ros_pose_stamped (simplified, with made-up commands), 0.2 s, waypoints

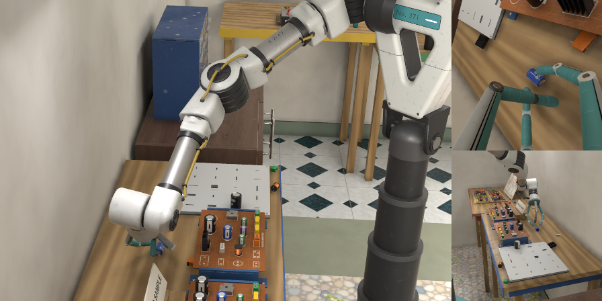R 511 -356 35, -56 -41 -72, 56 44 -70, 50, tips 0 46 164, 21 12 200, -21 12 199. Base. Camera 1398 826 1033, -61 -65 -45, -74 67 2
pose: {position: {x: 0.5109, y: -0.3562, z: 0.0354}, orientation: {x: -0.409, y: -0.831, z: 0.334, w: 0.174}}
gripper: {position: 0.0501}
thumb: {thumb_x: 0.0000, thumb_y: 0.0457, thumb_z: 0.1636}
index: {index_x: 0.0210, index_y: 0.0120, index_z: 0.1999}
middle: {middle_x: -0.0214, middle_y: 0.0119, middle_z: 0.1992}
base: {forward: 0.0000, left: 0.0000, turn_left: 0.000}

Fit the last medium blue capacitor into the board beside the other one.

pose: {position: {x: 0.5113, y: -0.3568, z: 0.0321}, orientation: {x: -0.412, y: -0.829, z: 0.337, w: 0.170}}
gripper: {position: 0.0502}
thumb: {thumb_x: 0.0000, thumb_y: 0.0458, thumb_z: 0.1635}
index: {index_x: 0.0214, index_y: 0.0117, index_z: 0.2002}
middle: {middle_x: -0.0216, middle_y: 0.0120, middle_z: 0.1999}
base: {forward: 0.0001, left: -0.0006, turn_left: 0.000}
